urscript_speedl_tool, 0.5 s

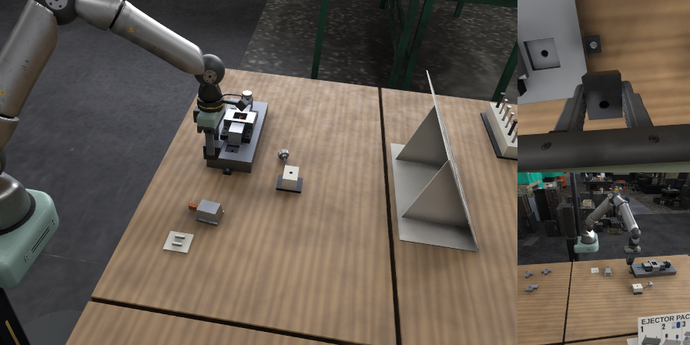R -85 770 1029, 4 100 -5, -19 -4 -98, 36. Base. Camera 1713, 3 64 77, 100 -5 0

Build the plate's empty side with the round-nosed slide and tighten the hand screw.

speedl(in_tool([0.041, -0.072, -0.010, 0.04, 0.12, -1.58]), a=5)
rq_move(196)
set_base([0.000, 0.000, 0.000])
